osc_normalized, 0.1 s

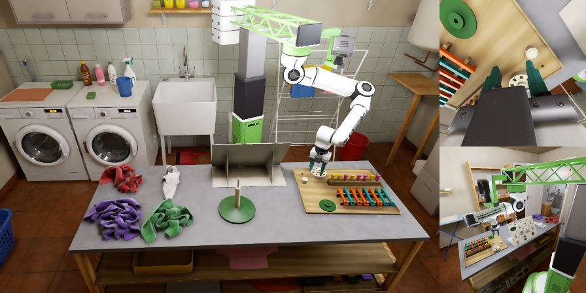R 650 -15 129, 0 0 -100, -87 -49 0, 48. Base. Camera 1477 -1005 1074, -74 37 -56, 44 90 0

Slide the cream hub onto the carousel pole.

[-0.090, 0.141, -0.051, 0.003, -0.006, 0.249, -0.03, 0.000, 0.000, 0.000]
